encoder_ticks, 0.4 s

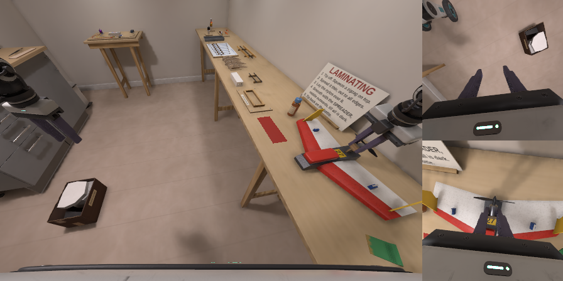R joints 92 75 -99 78 -95 74 -97, 493 -567 78, 17 -11 -98, -97 -20 -14, 23. L joints 100 59 -110 53 -79 84 -14, 517 557 97, 0 0 -100, 12 99 0, 62. Torso joints 389. Base. Head 0 49. Camera 148 0 505, 66 0 -75, 0 -100 0
3100,2899,920,2934,969,2892,944,23,3182,2723,794,2654,1149,2998,1884,62,389,0,0,2048,2049,2601

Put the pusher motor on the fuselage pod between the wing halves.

3095,2834,920,2836,1003,2951,900,0,3183,2723,794,2655,1148,2998,1885,62,389,0,0,2048,2047,2601
